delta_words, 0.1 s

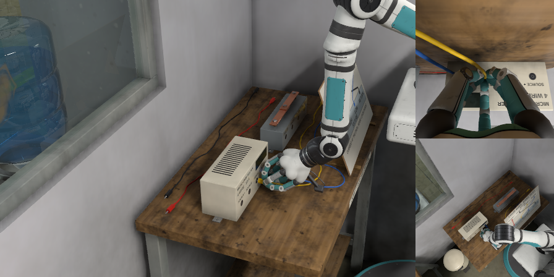R 134 1020 1452, -67 68 31, -74 -59 -31, 7, tips 0 -11 147, 11 0 146, 7 9 146, -8 10 146, -9 -4 145. Base. Camera 1069, -2 51 86, 100 5 0

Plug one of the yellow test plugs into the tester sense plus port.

R left 8 down 3 away 3 tipright 1 open 20t500527480i465508470m478471470r521471471l531510472 B500500500
